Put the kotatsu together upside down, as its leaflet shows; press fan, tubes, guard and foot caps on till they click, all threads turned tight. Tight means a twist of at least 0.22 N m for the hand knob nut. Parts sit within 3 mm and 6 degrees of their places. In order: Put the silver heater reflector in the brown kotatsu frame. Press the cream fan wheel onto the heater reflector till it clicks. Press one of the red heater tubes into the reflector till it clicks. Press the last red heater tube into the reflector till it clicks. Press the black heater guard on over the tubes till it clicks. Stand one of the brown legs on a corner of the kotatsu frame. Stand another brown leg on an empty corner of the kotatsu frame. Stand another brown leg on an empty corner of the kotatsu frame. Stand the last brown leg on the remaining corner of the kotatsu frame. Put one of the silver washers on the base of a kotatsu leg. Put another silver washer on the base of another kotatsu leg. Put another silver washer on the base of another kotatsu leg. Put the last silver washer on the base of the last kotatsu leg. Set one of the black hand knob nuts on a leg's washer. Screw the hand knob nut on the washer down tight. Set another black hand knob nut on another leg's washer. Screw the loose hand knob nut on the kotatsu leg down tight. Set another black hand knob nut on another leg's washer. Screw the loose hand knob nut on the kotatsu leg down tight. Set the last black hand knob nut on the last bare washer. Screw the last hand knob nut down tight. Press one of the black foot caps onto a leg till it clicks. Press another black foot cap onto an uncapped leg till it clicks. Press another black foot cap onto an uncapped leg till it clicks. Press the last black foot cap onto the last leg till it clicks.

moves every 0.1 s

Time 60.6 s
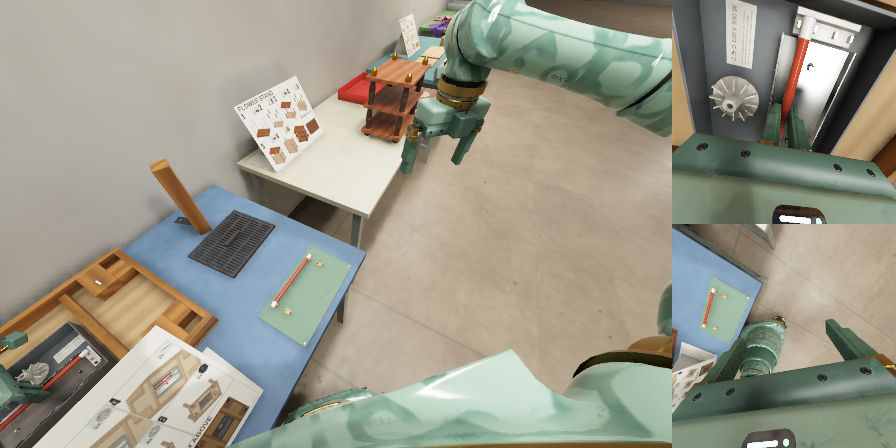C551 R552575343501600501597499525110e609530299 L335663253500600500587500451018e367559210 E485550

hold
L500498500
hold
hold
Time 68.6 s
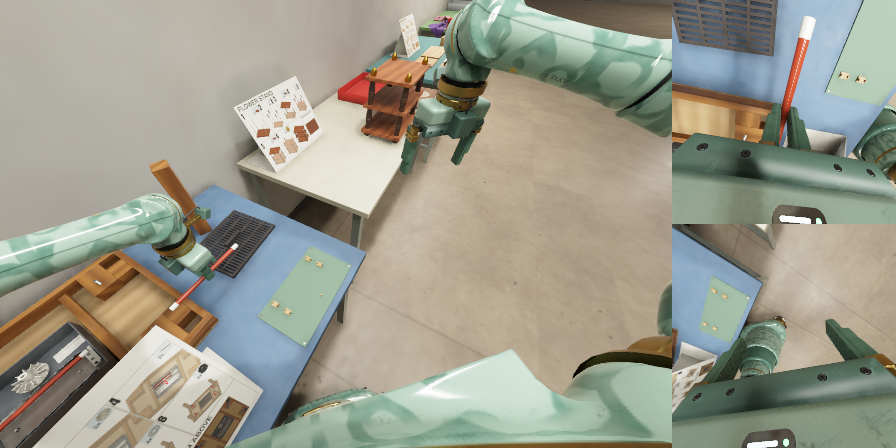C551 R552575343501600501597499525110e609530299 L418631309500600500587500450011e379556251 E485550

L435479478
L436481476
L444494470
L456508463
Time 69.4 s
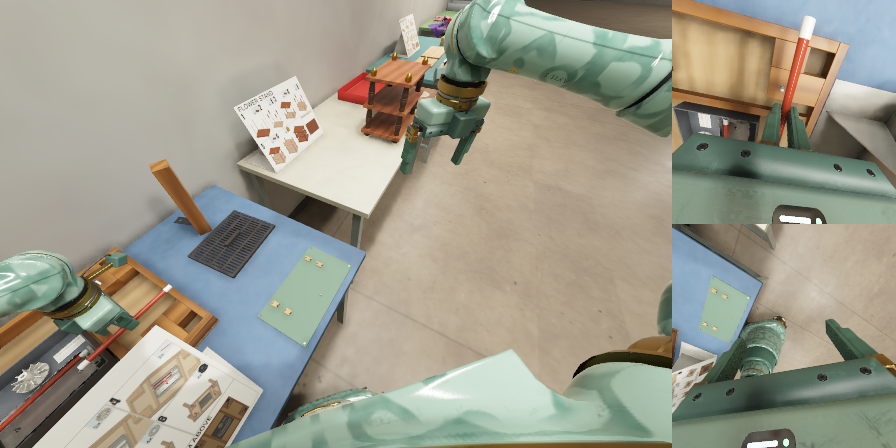C551 R552575343501600501597499525110e609530299 L386639280500600500587500450011e366554218 E485550

L466529452
L450517457
L441506463
L438501466
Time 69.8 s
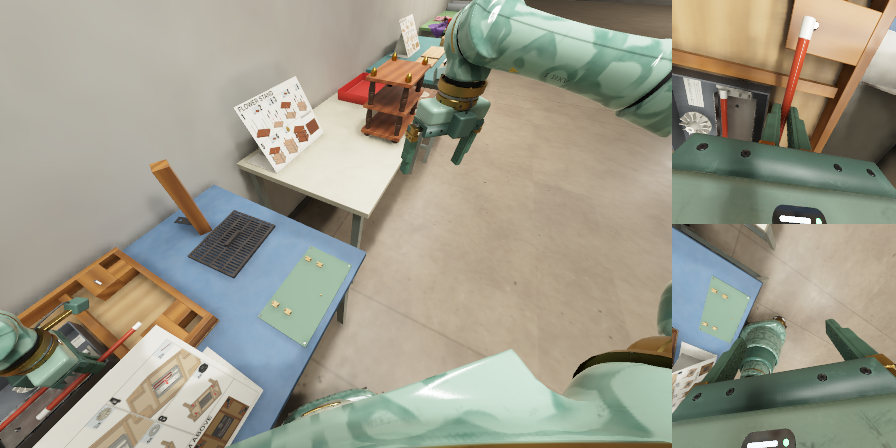C551 R552575343501600501597499525110e609530299 L368647263500600500587500450011e365550204 E485550

L438499468
L443501471
L457510478
L472519487
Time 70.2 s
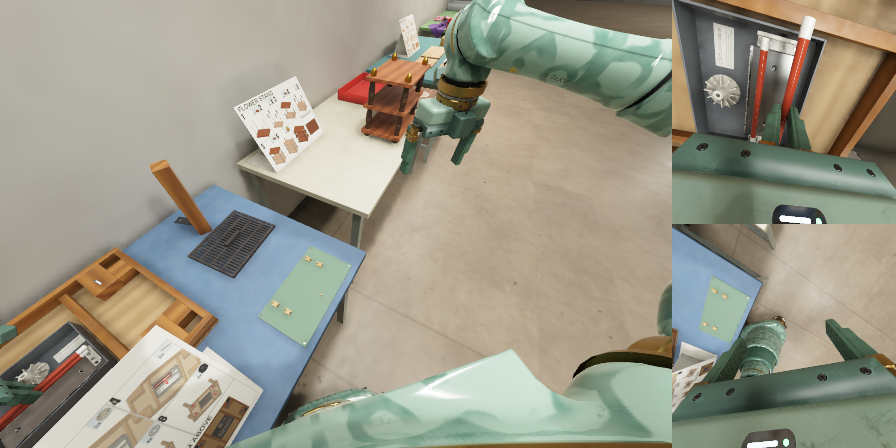C551 R552575343501600501597499525110e609530299 L347648252501600500587499451011e366548199 E485550

L487524494500500501500
L496523498
L501514499
L502505500
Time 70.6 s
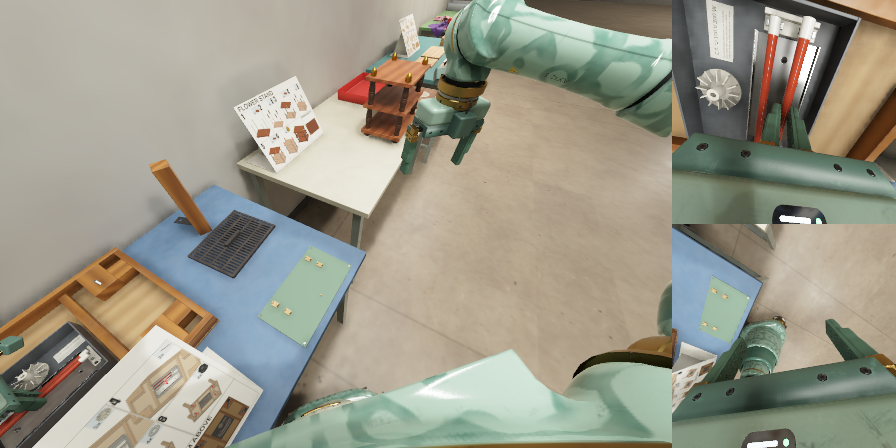C551 R552575343501600501597499525110e609530299 L342658249500600500587500451011e366553203 E485550

hold
hold
L500499500
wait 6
L501503498
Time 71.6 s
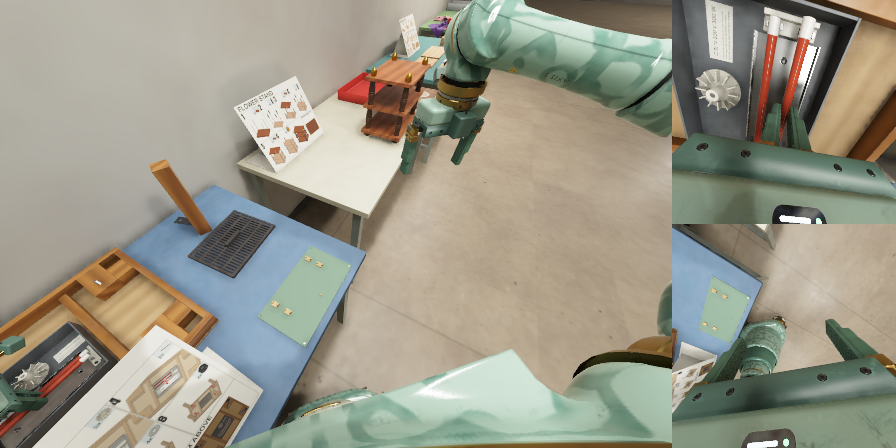C551 R552575343501600501597499525110e609530299 L342658249500600500587500451011e366553203 E485550

L502506496
L502508497500500499500
L501509499e500503507
L501512499
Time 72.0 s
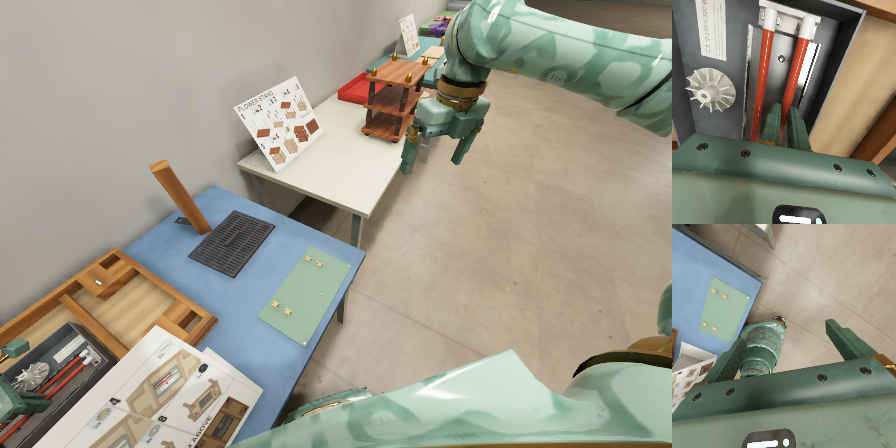C551 R552575343501600501597499525110e609530299 L342661248501600500587499451011e366554204 E485550

L500513500
L500512499
L500511500
hold
